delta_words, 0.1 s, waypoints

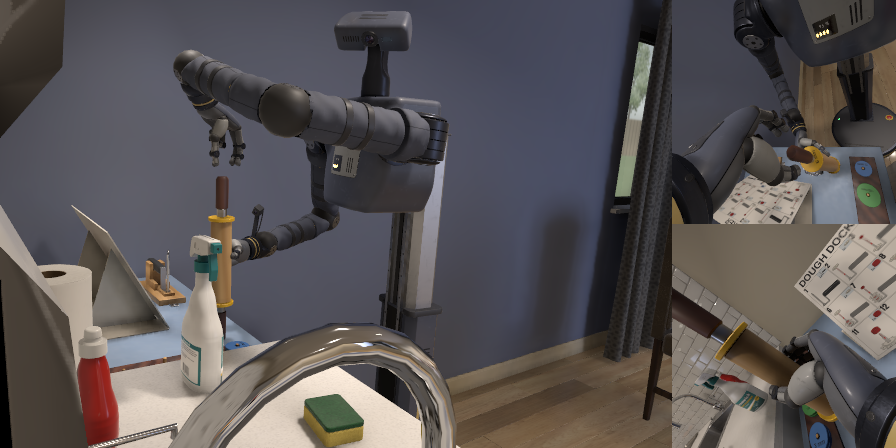R -259 318 1283, 13 1 -99, -99 1 -13, 42, tips 16 18 124, 21 74 125, 4 75 125, -12 76 121, -27 88 110. L -252 87 1273, 1 100 0, -45 0 -90, 56, tips 15 -11 125, 24 -82 126, 6 -83 125, -10 -41 61, -22 -39 56. Base. Camera 535, 1 17 99, 100 -7 0

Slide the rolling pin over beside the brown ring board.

R left 17 down 1 near 14 tipaway 4 cw 4 tipright 5 close 14t502532491i499482496m500491498r499495499l500500500 L right 26 up 9 near 54 ccw 13 open 1t500501500i500499500m500499500r501502504l500500503 B500500499
